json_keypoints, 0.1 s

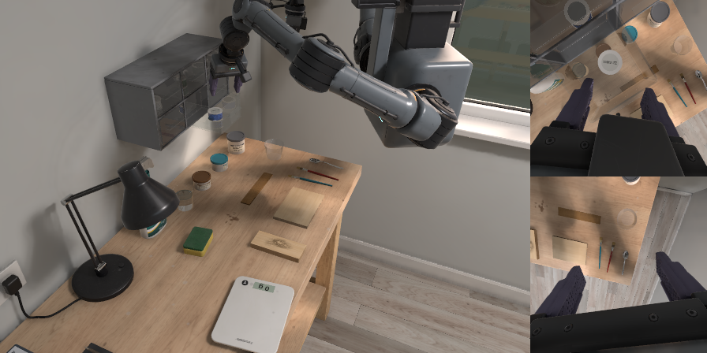R 310 -330 1318, 12 9 -99, -14 -98 -11, 94. L 536 -76 1299, 16 -37 -91, -95 -30 -4, 66. Base. Camera 526 1180 1872, -7 -81 -58, -100 9 0
{"right": {"points": [295.2, -340.4, 1436.5, 317.7, -273.6, 1323.9, 302.0, -385.9, 1311.9]}, "left": {"points": [517.0, -31.8, 1409.1, 494.9, -89.3, 1297.5, 576.8, -63.6, 1301.1]}, "base": [0.0, 0.0, 0.000]}

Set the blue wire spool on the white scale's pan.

{"left": {"points": [531.7, -40.1, 1407.7, 503.3, -92.7, 1295.1, 586.8, -72.5, 1297.4]}, "base": [0.1, 0.0, 0.000]}
